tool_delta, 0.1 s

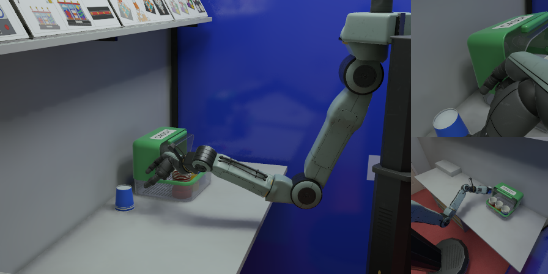R -196 620 1761, -78 63 6, -5 -16 99, 53, tips 19 7 149, 19 105 150, 8 53 90, -13 48 80. Base. Camera 742, 0 26 97, 100 -1 0

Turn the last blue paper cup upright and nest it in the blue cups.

R503500535504511511500t500499500i500500500m500500500r500500500 B500500500
